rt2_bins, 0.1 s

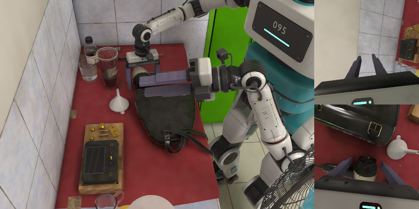R 365 -444 38, 4 6 -100, 97 -25 3, 112. L 559 -22 446, 80 -55 -23, -34 -10 -94, 42. Base. Camera 827 500 982, -35 -61 -72, -87 49 1

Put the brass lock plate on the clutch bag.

0 128 128 132 128 128 128 32 128 128 128 128 128 128 172 128 128 128
